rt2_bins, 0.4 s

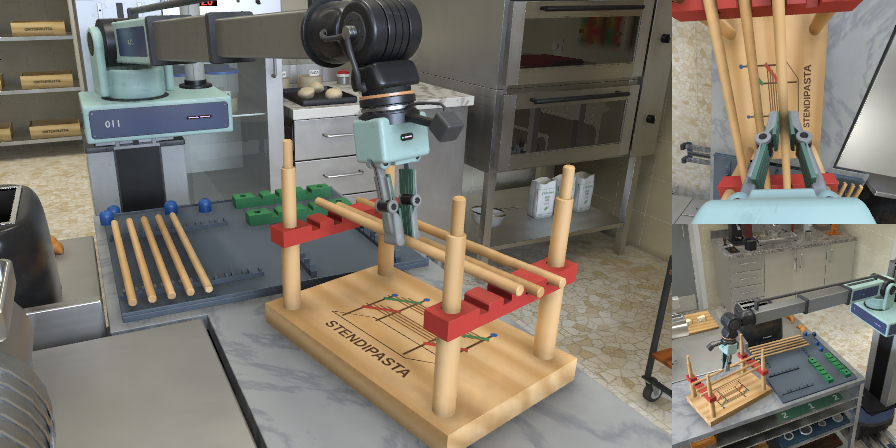R 1088 181 168, 20 5 -98, 24 -97 0, 11. Base. Camera 1680 -160 437, -86 37 -36, 40 92 0

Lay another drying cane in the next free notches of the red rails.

0 128 128 121 128 128 128 255 128 128 128
